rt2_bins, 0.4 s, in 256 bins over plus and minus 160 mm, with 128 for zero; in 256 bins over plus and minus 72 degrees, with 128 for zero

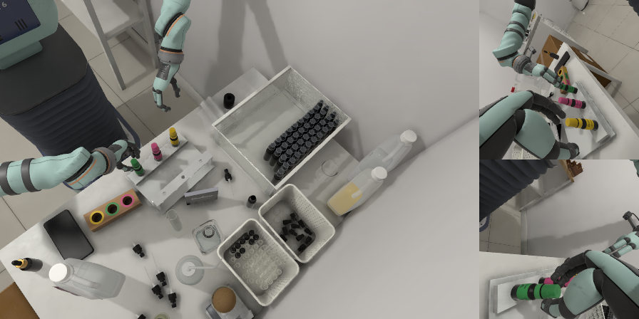R 528 61 110, 27 21 -94, -61 79 0, 26, tips 12 19 105, 20 58 105, 6 57 106. L 470 246 168, 30 8 -95, -30 95 -1, 38, tips 12 -14 104, 20 -65 105, 6 -65 105. Base. Camera 917 9 928, -23 32 -92, 66 74 9

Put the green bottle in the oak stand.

0 128 129 125 128 128 128 221 128 132 128 128 123 128 128 122 128 128 128 128 128 128 128 133 128 128 128 128 128 128 128 128 128 128 128 128
